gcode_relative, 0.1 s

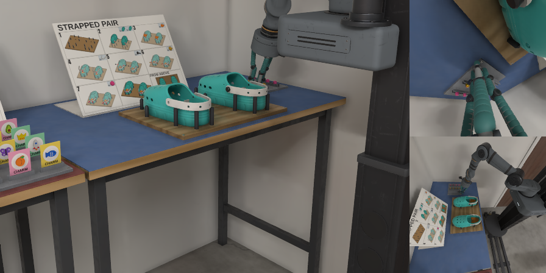R 614 -273 33, 33 -5 -94, 7 100 -3, 19. Base. Camera -588 1031 449, 71 -63 -32, -66 -75 0

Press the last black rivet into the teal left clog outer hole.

G91 G1 X-1.5 Y-1.4 Z8.4 A-1.9 B-0.3 C5.6 S12.9
